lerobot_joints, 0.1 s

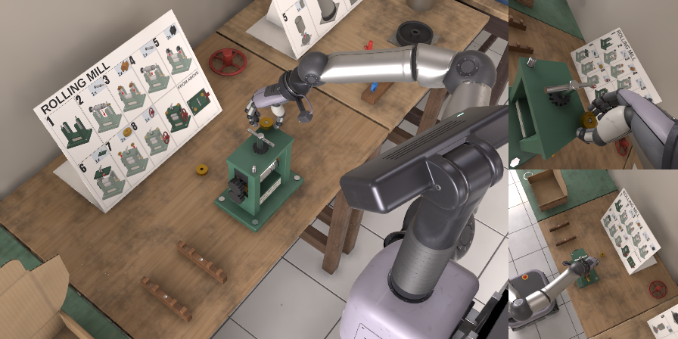R joints 152 57 19 104 -62 -35 -4, 517 -253 191, -1 -1 -100, 90 44 -1, 34, tips 12 16 105, 18 63 105, 3 63 105, -10 63 102. Torso joints 732. Base. Camera -21 465 1241, 37 -46 -81, -78 -62 0
{"j1.pos": 151.7, "j2.pos": 57.5, "j3.pos": 18.8, "j4.pos": 104.2, "j5.pos": -62.4, "j6.pos": -35.1, "j7.pos": -4.0, "grip.pos": 42, "thumb_x.pos": 12.2, "thumb_y.pos": 16.1, "thumb_z.pos": 104.5, "index_x.pos": 17.7, "index_y.pos": 62.9, "index_z.pos": 104.9, "middle_x.pos": 2.8, "middle_y.pos": 62.7, "middle_z.pos": 105.5, "ring_x.pos": -10.3, "ring_y.pos": 62.8, "ring_z.pos": 102.4, "t1.pos": 732.0, "forward.pos": 0.0, "left.pos": 0.0, "turn_left.pos": 0.0}

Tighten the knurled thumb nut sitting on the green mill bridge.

{"j1.pos": 135.7, "j2.pos": 63.0, "j3.pos": 37.3, "j4.pos": 91.1, "j5.pos": -43.7, "j6.pos": -52.4, "j7.pos": -49.1, "grip.pos": 42, "thumb_x.pos": 12.3, "thumb_y.pos": 16.2, "thumb_z.pos": 104.5, "index_x.pos": 17.7, "index_y.pos": 62.9, "index_z.pos": 104.9, "middle_x.pos": 2.8, "middle_y.pos": 63.5, "middle_z.pos": 105.5, "ring_x.pos": -10.3, "ring_y.pos": 62.9, "ring_z.pos": 102.3, "t1.pos": 732.0, "forward.pos": 0.1, "left.pos": 0.0, "turn_left.pos": 0.0}
